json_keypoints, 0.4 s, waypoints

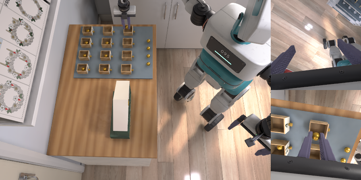R 261 -611 934, 0 1 -100, -74 67 1, 21. L 377 315 1183, 0 0 -100, 0 -100 0, 128. Base. Camera 801 175 2126, -23 -31 -92, -76 65 -3
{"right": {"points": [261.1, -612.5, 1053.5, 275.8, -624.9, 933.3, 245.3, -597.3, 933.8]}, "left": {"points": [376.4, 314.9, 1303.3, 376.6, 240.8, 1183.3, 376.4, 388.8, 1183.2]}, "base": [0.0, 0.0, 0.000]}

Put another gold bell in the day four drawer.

{"right": {"points": [339.2, -693.1, 1052.0, 346.8, -700.0, 932.0, 331.8, -686.5, 932.0]}, "left": {"points": [376.4, 314.7, 1303.6, 376.6, 240.7, 1183.6, 376.4, 388.7, 1183.6]}}
